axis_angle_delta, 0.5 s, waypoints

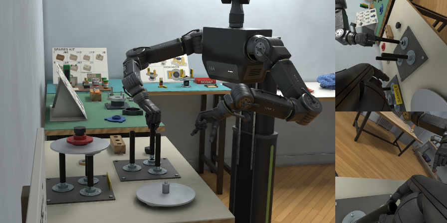R 463 -38 164, 0 0 -100, -34 94 0, 8, tips 14 24 104, 13 52 106, 5 37 53, -9 36 47, -18 35 43. L 481 285 201, 57 0 -82, 0 100 0, 61, tips 13 11 103, 13 -89 104, 5 -37 63, -8 -34 56, -18 -33 50. Base. Camera 1575 1510 649, -59 -78 -21, -80 60 2

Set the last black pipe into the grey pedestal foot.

right position: 0.1 0.1 -0.8; rotation: -0.30 0.07 -0.95 0.1; gripper: 0.0; thumb: 0.0 1.7 -0.6; index: 0.3 -1.8 -0.7; middle: 0.0 0.0 0.0; ring: 0.0 -0.1 0.0; little: 0.0 0.0 0.0
left position: 0.0 0.0 0.0; gripper: 6.1; thumb: 0.0 0.0 0.0; index: 0.0 0.0 0.0; middle: 0.0 0.0 0.0; ring: -0.1 0.0 0.0; little: 0.0 0.0 0.0
base: 0.0 0.0 0.0
